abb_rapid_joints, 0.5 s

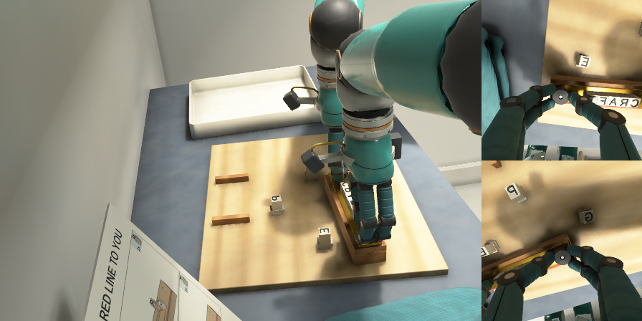R joints 125 57 -86 112 -79 80 1, 452 -75 65, 0 0 -100, -17 -99 0, 18, tips 0 -19 146, 12 16 147, -12 17 147. L joints 138 57 -102 118 -73 69 5, 424 76 66, 0 0 -100, 21 -98 0, 17, tips 0 18 146, 12 -16 147, -12 -17 146. Torso joints 364. Base. Camera 485 659 526, 15 -85 -51, -99 -10 -11
T_ROB_R: MoveAbsJ [125.1,56.8,-86.4,112.3,-78.7,80.4,1.0], vmax, fine, tool0;
T_ROB_R: g_MoveTo 17.7;
T_ROB_R: Set_thumb [0.0,-18.6,145.9];
T_ROB_R: Set_index [11.5,15.9,146.8];
T_ROB_R: Set_middle [-11.5,16.5,146.7];
T_ROB_L: MoveAbsJ [138.4,57.5,-101.9,118.4,-73.2,68.9,5.5], vmax, fine, tool0;
T_ROB_L: g_MoveTo 17.1;
T_ROB_L: Set_thumb [0.0,17.6,145.8];
T_ROB_L: Set_index [11.5,-16.4,146.8];
T_ROB_L: Set_middle [-11.5,-16.8,146.4];
Set_torso [364.0];
Set_base [0.0,0.0,0.0];

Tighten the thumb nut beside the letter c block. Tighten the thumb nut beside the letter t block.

T_ROB_R: MoveAbsJ [128.8,56.8,-91.0,112.2,-76.9,77.7,68.2], vmax, fine, tool0;
T_ROB_R: g_MoveTo 2.7;
T_ROB_R: Set_thumb [0.0,-11.1,143.3];
T_ROB_R: Set_index [11.5,11.2,145.5];
T_ROB_R: Set_middle [-11.5,11.6,145.4];
T_ROB_L: MoveAbsJ [133.5,58.2,-95.9,118.9,-75.8,73.2,-60.6], vmax, fine, tool0;
T_ROB_L: g_MoveTo 2.3;
T_ROB_L: Set_thumb [0.0,10.2,142.9];
T_ROB_L: Set_index [11.5,-11.7,145.0];
T_ROB_L: Set_middle [-11.5,-13.1,145.4];
Set_base [-0.1,0.2,0.0];
